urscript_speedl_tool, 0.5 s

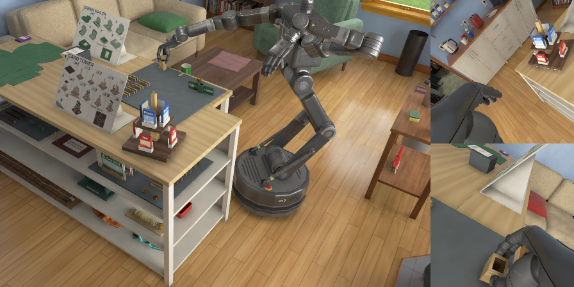R -257 1116 2309, -12 98 -17, -83 0 56, 27, tips 14 24 125, 25 65 126, 6 67 125, -10 41 59, -21 39 54. L 306 768 1572, 0 100 0, 77 0 64, 96, tips 15 12 123, 21 -106 124, 4 -106 125, -13 -107 122, -28 -104 102. Base. Camera 1183, 4 60 80, 100 -7 0

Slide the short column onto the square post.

speedl(in_tool([0.017, 0.000, -0.075, 0.00, 0.00, 0.00]), a=5) # right
rq_move(221) # right
set_thumb([0.000, 0.000, 0.000]) # right
set_index([0.000, 0.000, 0.000]) # right
set_middle([0.000, 0.000, 0.000]) # right
set_ring([0.001, 0.001, -0.003]) # right
set_little([-0.001, 0.002, -0.001]) # right
speedl(in_tool([0.000, 0.000, 0.000, 0.00, 0.00, 0.00]), a=5) # left
rq_move(0) # left
set_thumb([0.000, 0.000, 0.000]) # left
set_index([0.000, 0.000, 0.000]) # left
set_middle([0.000, 0.000, 0.000]) # left
set_ring([0.000, 0.000, 0.000]) # left
set_little([0.000, 0.000, 0.000]) # left
set_base([0.000, 0.000, 0.000])
